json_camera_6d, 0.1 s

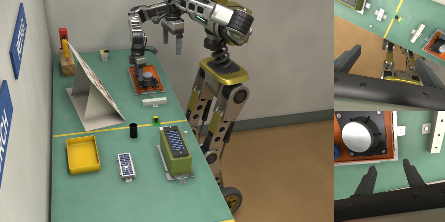R -143 -180 2092, -1 84 55, 36 52 -78, 54. L 22 -270 1712, -1 84 54, -43 -49 75, 110. Base. Camera 1090, 1 -84 -54
{"right": {"position": [-0.143, -0.180, 2.092], "rotation": [0.934, -0.188, 0.304, 0.357, 0.516, -0.779], "gripper": 0.054}, "left": {"position": [0.022, -0.270, 1.712], "rotation": [-0.901, 0.230, -0.368, -0.434, -0.494, 0.754], "gripper": 0.110}, "base": [0.000, 0.000, 0.000]}

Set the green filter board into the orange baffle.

{"right": {"position": [-0.131, -0.149, 2.043], "rotation": [0.789, -0.326, 0.521, 0.615, 0.432, -0.660], "gripper": 0.050}, "left": {"position": [0.022, -0.270, 1.711], "rotation": [-0.901, 0.230, -0.368, -0.434, -0.494, 0.753], "gripper": 0.110}, "base": [0.000, 0.000, 0.000]}
